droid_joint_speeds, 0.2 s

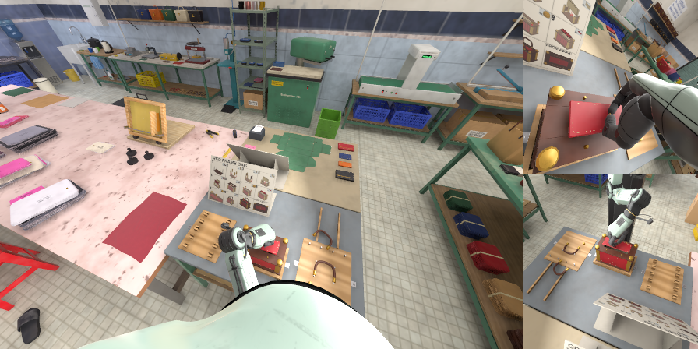R joints -45 -8 125 -40 -104 60, 410 157 159, 1 -6 -100, 87 -49 4, 0, tips 22 43 128, 25 65 131, 8 54 76, -14 51 68. Torso joints 767. Base. Head 23 46. Camera 104 32 940, 64 27 -72, 39 -92 0

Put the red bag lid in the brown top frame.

[-0.02, 0.03, -0.06, -0.06, -0.04, 0.05, 1.00, 0.000, 0.000, 0.000, 0.000, 0.000, 0.000, 0.000, 0.000, 0.000, 0.000, 0.000, 0.000, 0.000, 0.000, 0.000, 0.00, 0.00, 0.00]
